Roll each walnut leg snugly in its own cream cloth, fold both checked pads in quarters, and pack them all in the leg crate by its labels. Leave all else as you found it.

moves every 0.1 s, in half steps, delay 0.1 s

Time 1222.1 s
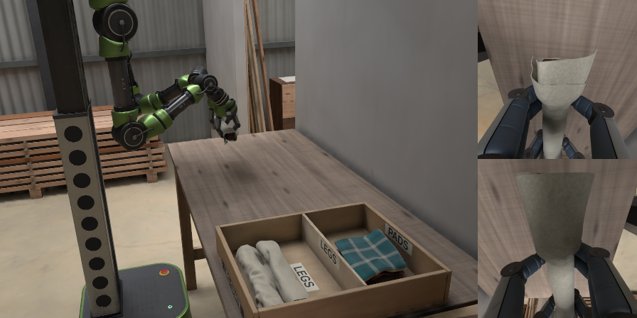C521 R482633670501599511403504474001t500490643i512507645m488510645e397611617 L474633697506599491597496525000t500510643i512496645m488495645e378611722

B500497500
hold
hold
B500499500
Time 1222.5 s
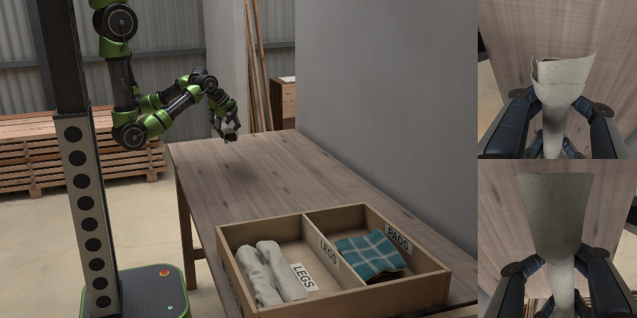C521 R482633669501599511403504474001t500490643i512507645m488510645e397611615 L475633696506599491597496525000t500510643i512496645m488495645e378611720

B500497500
B500495501
B500494501
B500493500
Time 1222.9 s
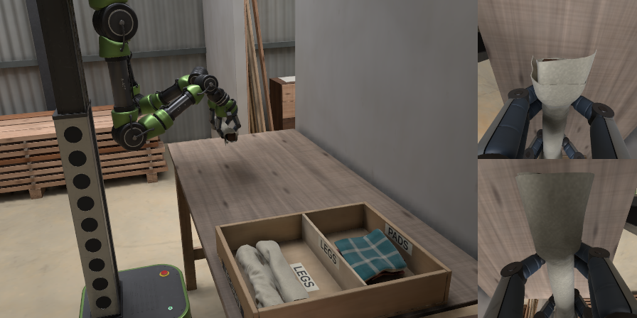C521 R483633668501599511403504474001t500490643i512507645m488510645e398611614 L475633695506599491597496525000t500510643i512496645m488495645e378611719

B500492499
B500491500
B500491500
B499490500
